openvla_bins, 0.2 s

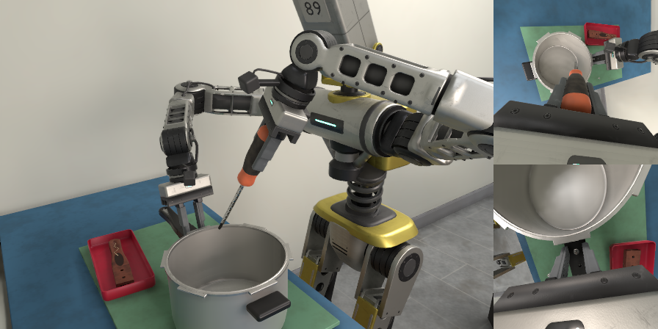R -121 151 938, 18 98 13, -84 22 -50, 26. L 19 -14 727, -41 77 49, -15 -58 80, 35. Base. Camera 611, -3 -94 -35

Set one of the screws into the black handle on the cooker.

128 125 128 128 128 128 60 128 128 128 128 128 128 58 128 128 128
